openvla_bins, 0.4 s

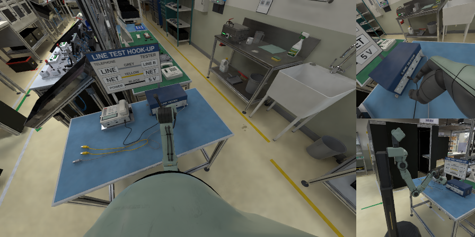R -108 -50 778, -61 7 79, 75 -26 60, 11, tips 19 35 148, 21 78 150, 8 52 89, -13 48 80. Base. Head -12 50. Camera 716, 0 -64 -77

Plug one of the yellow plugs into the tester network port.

54 162 106 141 107 91 24 128 128 128 128 128 128 128 128 128 128 128 128 128 128 128 128 128
